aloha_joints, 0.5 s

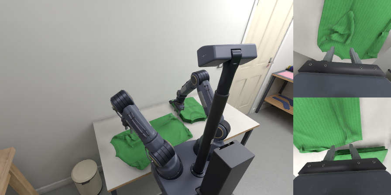R joints -24 47 -37 98 13 31 -99, 522 -223 132, 16 0 -99, 98 -8 16, 46. L joints 13 32 10 105 -37 45 -45, 460 261 161, 5 0 -100, -91 -40 -4, 49. Torso joints 589. Base. Camera -369 475 1016, 77 -34 -55, -41 -91 -1
[0.233, 0.551, 0.171, 1.838, -0.637, 0.782, -0.792, 0.45, -0.418, 0.820, -0.652, 1.717, 0.227, 0.549, -1.723, 0.42, 0.589, 0.000, 0.000, 0.000]

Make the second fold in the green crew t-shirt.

[0.183, 0.543, 0.104, 1.810, -0.564, 0.817, -0.524, 0.45, -0.445, 0.808, -0.699, 1.694, 0.223, 0.669, -1.647, 0.42, 0.589, 0.000, 0.000, 0.000]
